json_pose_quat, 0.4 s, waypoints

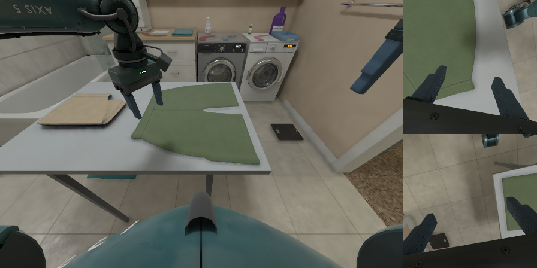R 326 -328 1097, 0 0 -100, 0 100 0, 110. L 448 155 972, 0 -1 -100, -83 56 -1, 72. Base. Head 0 45. Camera 110 0 1197, 71 0 -71, 0 -100 0
{"right": {"position": [0.326, -0.328, 1.097], "rotation": [0.000, 0.000, 1.000, 0.001], "gripper": 0.110}, "left": {"position": [0.448, 0.155, 0.972], "rotation": [0.000, -0.468, 0.884, -0.003], "gripper": 0.072}, "base": [0.000, 0.000, 0.000], "head": [-0.001, 0.784]}

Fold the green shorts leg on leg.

{"left": {"position": [0.481, 0.204, 0.934], "rotation": [0.000, -0.604, 0.797, -0.004], "gripper": 0.063}, "head": [0.000, 0.784]}
